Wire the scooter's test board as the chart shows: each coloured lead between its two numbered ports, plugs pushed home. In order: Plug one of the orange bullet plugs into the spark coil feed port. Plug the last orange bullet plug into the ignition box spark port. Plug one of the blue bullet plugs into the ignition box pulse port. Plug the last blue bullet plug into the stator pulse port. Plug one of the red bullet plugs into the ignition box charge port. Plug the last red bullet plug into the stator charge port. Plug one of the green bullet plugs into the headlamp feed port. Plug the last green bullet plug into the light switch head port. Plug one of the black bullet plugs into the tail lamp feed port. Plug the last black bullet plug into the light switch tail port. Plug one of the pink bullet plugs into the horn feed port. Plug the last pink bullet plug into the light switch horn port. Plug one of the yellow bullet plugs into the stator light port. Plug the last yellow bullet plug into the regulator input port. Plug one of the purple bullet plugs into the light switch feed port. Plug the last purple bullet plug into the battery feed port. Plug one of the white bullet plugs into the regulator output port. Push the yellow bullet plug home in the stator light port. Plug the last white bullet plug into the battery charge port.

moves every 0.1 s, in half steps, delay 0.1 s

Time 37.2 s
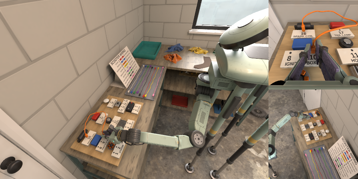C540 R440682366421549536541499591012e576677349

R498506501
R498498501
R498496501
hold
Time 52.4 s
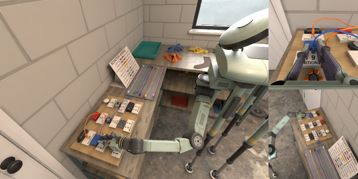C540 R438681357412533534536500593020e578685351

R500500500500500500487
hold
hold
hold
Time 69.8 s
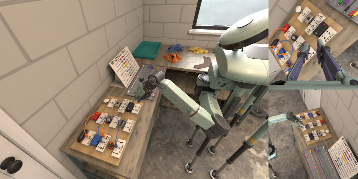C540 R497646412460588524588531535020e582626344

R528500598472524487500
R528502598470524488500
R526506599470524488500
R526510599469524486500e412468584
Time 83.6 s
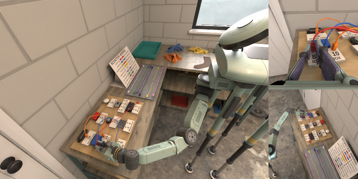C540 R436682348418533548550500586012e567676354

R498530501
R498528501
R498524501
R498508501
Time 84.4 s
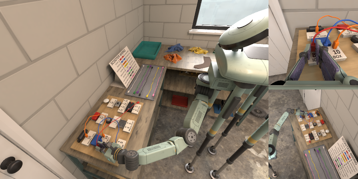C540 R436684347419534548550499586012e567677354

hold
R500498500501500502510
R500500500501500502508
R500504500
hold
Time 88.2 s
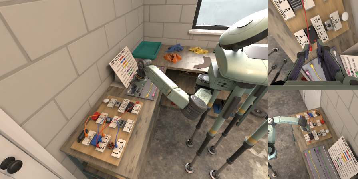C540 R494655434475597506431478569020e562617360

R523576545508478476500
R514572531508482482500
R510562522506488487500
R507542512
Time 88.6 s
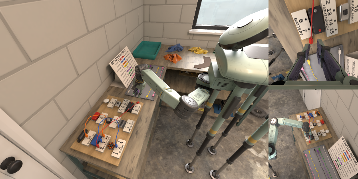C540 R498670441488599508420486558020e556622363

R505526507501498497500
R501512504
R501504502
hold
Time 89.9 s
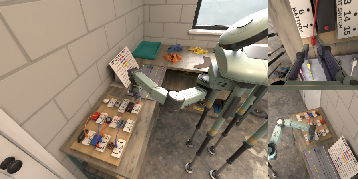C540 R498682445510599493417512555023e544623376

R498520494
R498512494
R499506498500500500500
hold
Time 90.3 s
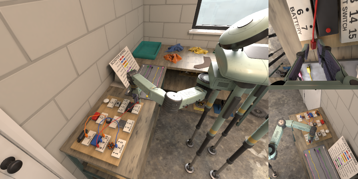C540 R497687444512599491418515554023e543625376

R500500500500500500484
hold
hold
hold
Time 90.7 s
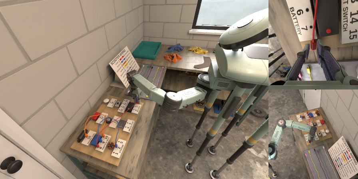C540 R497687444512599491418515554015e543626376

hold
hold
hold
hold
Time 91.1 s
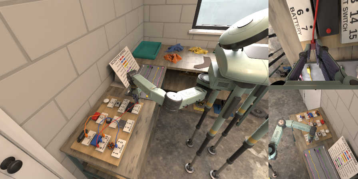C540 R497687444512599491418515554012e543625376

R500490500502500499500
R499480498506500500500
R500466494513502501500
R500462487522502501500
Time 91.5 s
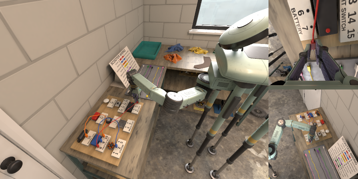C540 R497683443512599496418512556012e545625374

R497464480530504502500
R497474474539504501500e537544439
R498488465539506501500
R496500461537506501500
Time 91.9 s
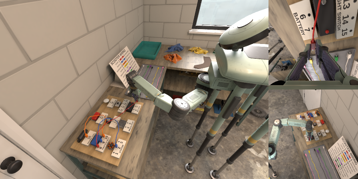C540 R497677438511597519420498559012e553632363

R495514463530504502500
R498524471523502500500
R499530481513502500500
R498526490
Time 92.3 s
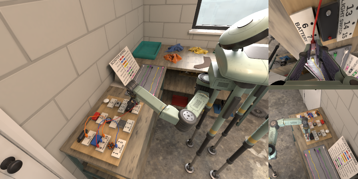C540 R496681432511593536421487560012e559642355

R499518498
R500508500500500500510
R500502500500500500507
R500500500
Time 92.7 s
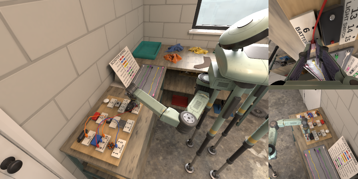C540 R496683431512593536421487560019e559643355

hold
hold
R500498500
R500492500
R499480498499500498500
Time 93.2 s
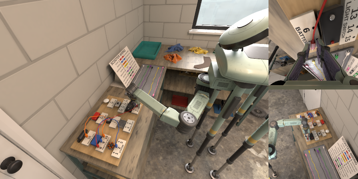C540 R496683431512593536421487560020e559643355

R497468497496500495500
R493458494492500490500
R491454493490500489500
R491460493490502489500
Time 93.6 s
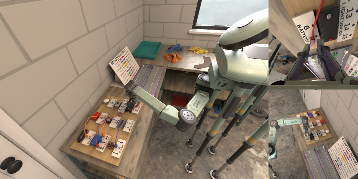C540 R495676430516593532421493560020e556637358

R494474496491502493500
R497486499494500496500
hold
hold
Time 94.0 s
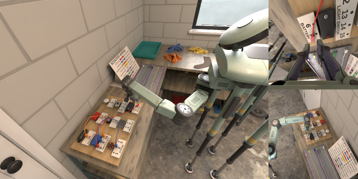C540 R494671430520594527421499561020e554633361

hold
R500514500496502501500
R501528502493504505500
R501540504489506506500
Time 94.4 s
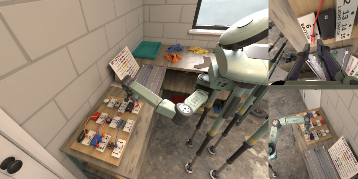C540 R494674430519595525422500562020e553633361

R503546503489506506500
R501542502493504505500
R499534498
R499520498
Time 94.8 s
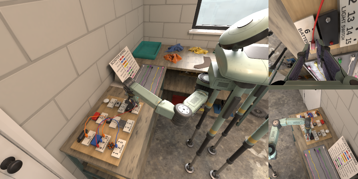C540 R495682430517597519423501564019e553635361

R499512498
hold
hold
R500500500500500500487
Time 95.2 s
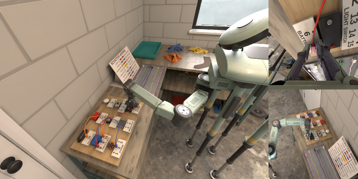C540 R494684430517597519423500564019e553636361

hold
hold
hold
hold
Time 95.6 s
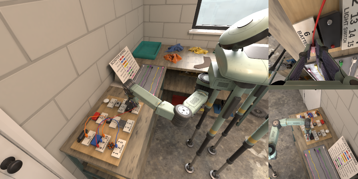C540 R494684430517597519423501564012e553636361

hold
hold
hold
R496486495499500503500
R494472489498502505500
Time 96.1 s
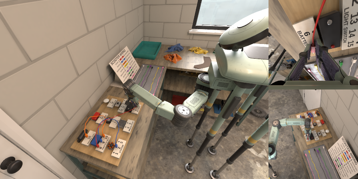C540 R494684430517597519423501564012e553636361

R490450478498506511500
R486434467495512517500
R483426453494516524500e528468483
R482428445491520529500
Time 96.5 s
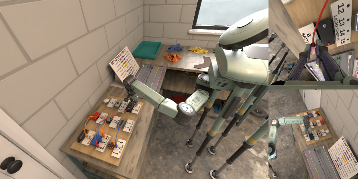C540 R491671423506599516429494570012e557629359

R483434436492520531500
R481436432491522533500
R483442432491522533500
R482446428490522531500
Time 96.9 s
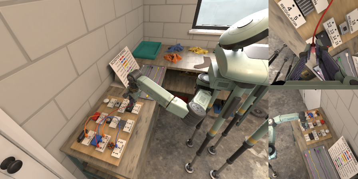C540 R488658410485598510443483581012e567625353

R481448426492520531500
R479452420493520533500
R480458418491520533500
R480462418491522533500
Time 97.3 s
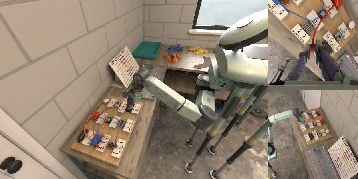C540 R484648393465593508460477589012e577625347

R479468416493522533500
R479476416493520533500
R480484411491520533500
R480488411491520533500
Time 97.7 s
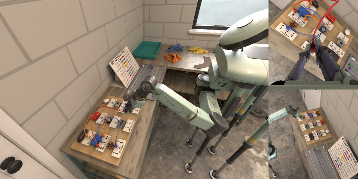C540 R480642376446583510480476595012e588633340

R479496410492520531500
R479500408493522533500
R479506408491522533500
R479510410491520533500
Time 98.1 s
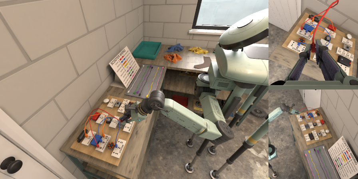C540 R475642357430570515501479598012e595645337

R481522413491520533500
R483536419491520533500
R486554433491520533500
R488570445491520533500
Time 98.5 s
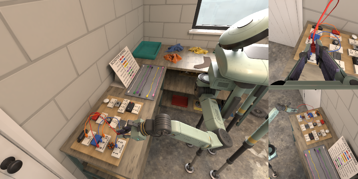C540 R472649340419553523519487597012e599662337

R491584465492520531500
R491592482493520528500
R483590500494516524500
R474582510495510517500
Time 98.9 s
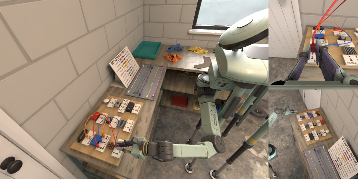C540 R470667336413537532534497594012e600682342

R463562516
R461542515499502503500
R466522513
R479510508
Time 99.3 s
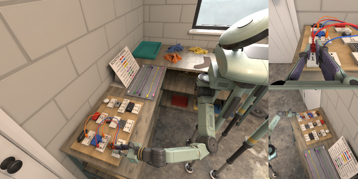C540 R462676339413534534536500593012e595687346

R489502504
hold
hold
hold
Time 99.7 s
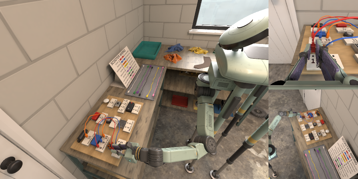C540 R461677339412534534536500593012e594687346

hold
hold
hold
hold
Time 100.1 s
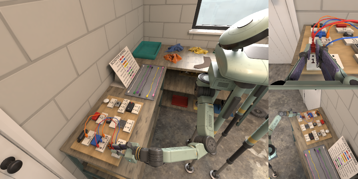C540 R461677339412534534536500593012e594687346

hold
hold
hold
R502508499
R504516499
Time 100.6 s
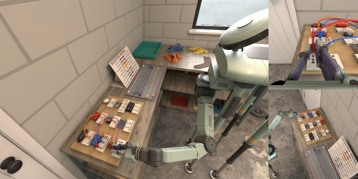C540 R461677339412535534536500593012e595687346

R504522499501500502500
R502522499
R500524500
R500524500
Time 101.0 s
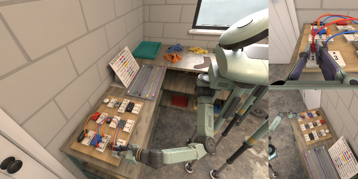C540 R461681339412533534536500593012e595690347

R500528500
R498530501
R498528501
R498520501
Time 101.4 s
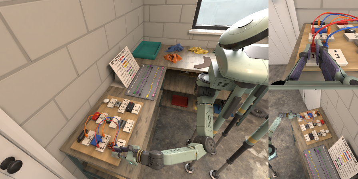C540 R461684339411532534536500593012e596692348

R500508500
R500498500
R500494500
hold
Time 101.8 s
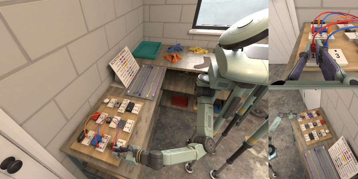C540 R461683339412534534536500593012e595691348

hold
R502498499500500500510
R502500499500500500508
hold
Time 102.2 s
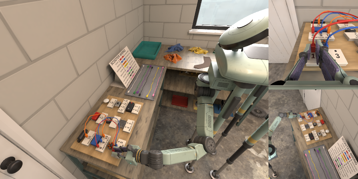C540 R461683339412534534536500593015e595691347

hold
hold
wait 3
R511496496
R528488490
